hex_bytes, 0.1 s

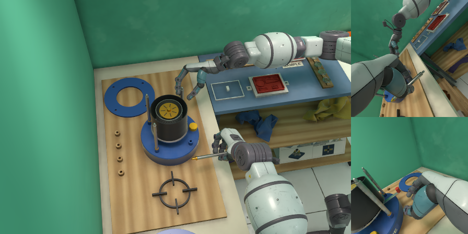R 28 1134 950, -43 64 -63, -83 0 56, 29, tips 22 33 153, 30 82 155, 6 83 154. L 153 1135 669, -31 95 6, 16 11 -98, 5, tips 22 -45 153, 29 -71 154, 6 -71 154. Base. Camera 2049, -1 81 59, 100 1 0

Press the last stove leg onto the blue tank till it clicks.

800800800800800800C1E8008008008008008008008008007ED7FD7D07F4880727FFF800800800800800800800800800800800800
